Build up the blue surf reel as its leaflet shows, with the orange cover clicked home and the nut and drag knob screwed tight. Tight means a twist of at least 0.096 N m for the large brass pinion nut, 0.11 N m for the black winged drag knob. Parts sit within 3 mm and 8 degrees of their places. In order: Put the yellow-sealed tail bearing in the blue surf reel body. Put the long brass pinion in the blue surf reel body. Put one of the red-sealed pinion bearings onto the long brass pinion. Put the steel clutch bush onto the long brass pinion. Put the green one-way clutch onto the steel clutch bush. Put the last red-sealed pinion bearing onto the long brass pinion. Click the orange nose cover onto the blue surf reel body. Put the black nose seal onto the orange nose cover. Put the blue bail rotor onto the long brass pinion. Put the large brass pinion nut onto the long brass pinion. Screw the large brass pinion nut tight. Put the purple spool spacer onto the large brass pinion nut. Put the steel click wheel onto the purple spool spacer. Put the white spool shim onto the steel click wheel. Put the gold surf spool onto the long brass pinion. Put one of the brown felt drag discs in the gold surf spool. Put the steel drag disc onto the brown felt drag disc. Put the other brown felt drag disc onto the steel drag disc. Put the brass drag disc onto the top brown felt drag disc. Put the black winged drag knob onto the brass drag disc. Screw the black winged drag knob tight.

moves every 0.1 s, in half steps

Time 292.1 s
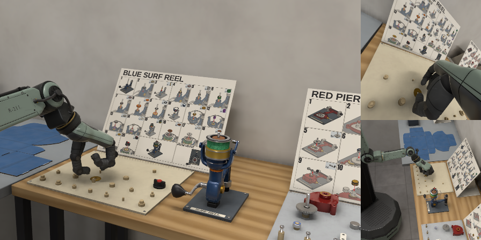C515 R447608502504600503583495556014t522533629i524580631m508552589r487548580e392549399

R500498500500500500500
R498498499
hold
hold
hold
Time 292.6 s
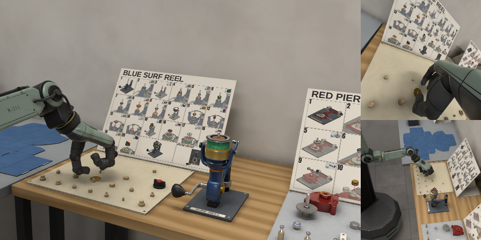C515 R447608502504600503583495556014t522533629i524580631m508552589r487548580e392549399

R501508498
R501516498
R500520500499500502500
R500520500
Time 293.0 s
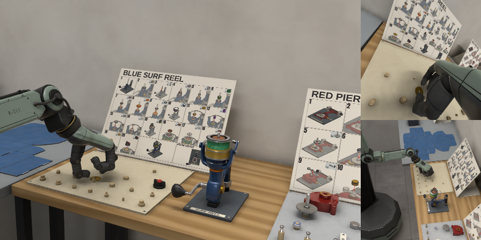C515 R447611502504600502583495556014t522533629i524580631m508552589r487548580e392549400

R500516500
R500512500
hold
hold
